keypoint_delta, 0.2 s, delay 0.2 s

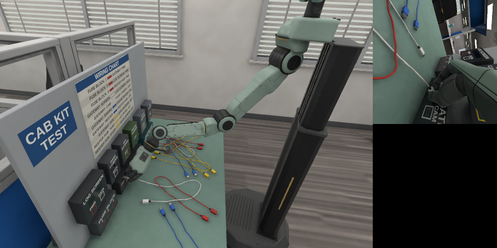R -246 762 707, -58 81 5, -13 -3 -99, 2, tips 21 42 149, 22 73 151, 8 54 75, -14 52 66. Base. Camera 816, 2 53 85, 100 -4 0

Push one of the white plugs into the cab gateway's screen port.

R501500500500500504499499495t500498499i498502499m500500500r500500501 B500500500
